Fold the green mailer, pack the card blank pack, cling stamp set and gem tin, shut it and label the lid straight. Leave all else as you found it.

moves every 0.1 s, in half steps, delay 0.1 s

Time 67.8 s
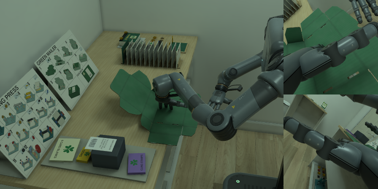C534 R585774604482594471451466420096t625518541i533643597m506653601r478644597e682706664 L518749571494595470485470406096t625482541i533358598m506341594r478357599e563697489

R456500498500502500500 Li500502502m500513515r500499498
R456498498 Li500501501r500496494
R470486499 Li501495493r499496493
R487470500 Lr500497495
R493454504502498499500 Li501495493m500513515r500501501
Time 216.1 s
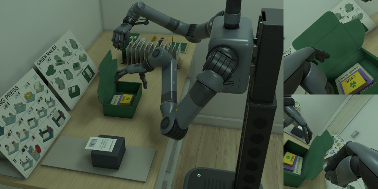C534 R464697665477591465451458424000t516540623i524552625m506551625r487552621e566693691 L476717604470595506593531480096t517524616i530383619m506382618r481382615e523716514

R460480471 L440518534512492558500e487490506
R461480472 L458522525510496549500e488492502
R461480472 L476528512506498539500e495496497
R461478472498502501500t501502499i500498499 L484532506505500535500
R464480475 L484530503504502530500i500496497
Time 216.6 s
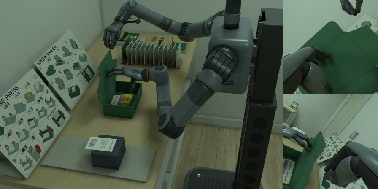C534 R452691657478591464451458424000t516540623i524552625m506550624r487552621e553688686 L462722612427568511567574490096t517524616i530383619m506382618r481382615e520714514

R476488484 L490520503504502517500i500496496
L496508501502500506500i500496497
Li500499498
Li500502501
Li500503501
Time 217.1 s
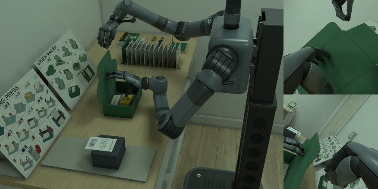C534 R448688654477590464451457424000t516540622i524551624m506550624r487552621e551687685 L460725612420558513558581491096t517524616i531380616m506382618r481382615e520714514

hold
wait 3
L500502500
Rt501503500 L500508500
L500512500
L500512500
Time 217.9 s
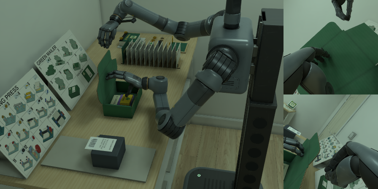C534 R448688654477590464451457424000t516540623i524551624m506550624r487552621e551687685 L460726612420558513558581491096t517524616i530383617m506382618r481382615e520714514

L500510500m500499500
L500510500
L499500498
hold
L497498500t500503499m500501500
